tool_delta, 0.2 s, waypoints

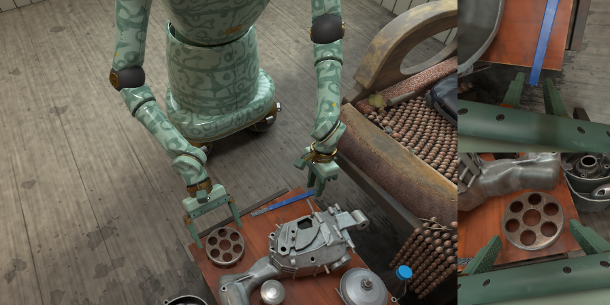R -51 870 406, 34 70 -62, -87 -1 -49, 110. L 231 887 554, -4 97 -24, -36 21 91, 31. Camera 907, -2 79 62, 100 3 0

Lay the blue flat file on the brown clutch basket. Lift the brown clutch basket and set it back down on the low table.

R497501515500499500500 L499500508499500500500
